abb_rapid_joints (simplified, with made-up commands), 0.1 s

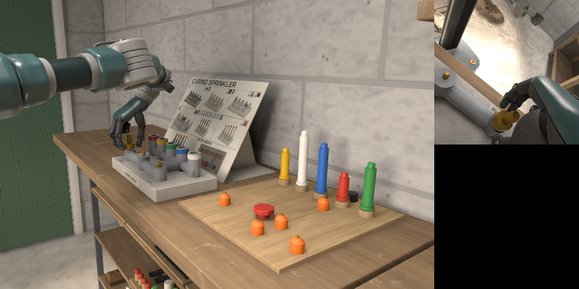R joints 106 60 -121 48 -42 104 57, 499 -459 83, 0 1 -100, -35 94 0, 39, tips 15 20 124, 24 74 126, 6 73 126, -10 40 66, -21 40 59. Torso joints 625. Base. Camera -563 -398 322, 93 -29 -23, -30 -95 0
MoveAbsJ [105.8,59.7,-120.9,48.4,-41.9,103.7,56.5], v10, fine, tool0;
g_MoveTo 38.7;
Set_thumb [14.6,20.0,124.2];
Set_index [24.0,73.9,125.6];
Set_middle [5.7,73.4,125.8];
Set_ring [-9.8,39.9,65.6];
Set_little [-21.2,40.0,58.6];
Set_torso [625.1];
Set_base [0.0,0.0,0.0];

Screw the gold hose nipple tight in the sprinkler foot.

MoveAbsJ [103.9,52.4,-122.4,43.2,-49.7,114.0,32.1], v300, fine, tool0;
g_MoveTo 38.4;
Set_thumb [14.8,20.3,124.2];
Set_index [24.0,74.0,125.6];
Set_middle [5.7,73.5,125.7];
Set_ring [-9.9,40.0,65.4];
Set_little [-21.4,39.0,59.5];
Set_base [-0.1,0.1,0.0];
